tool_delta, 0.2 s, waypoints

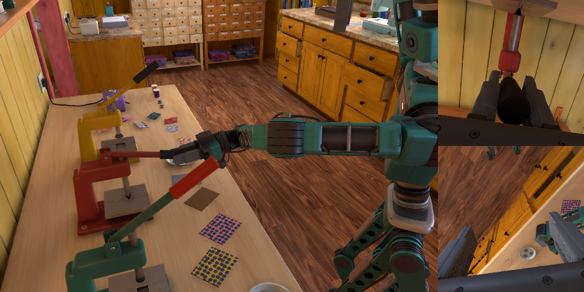R 310 168 902, 0 100 0, -39 0 -92, 94. L -129 519 835, -94 14 -30, 31 0 -95, 30. Camera 1543, -1 50 86, 100 1 0

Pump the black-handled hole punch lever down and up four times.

R499500500500500500500 L493499498500507501470
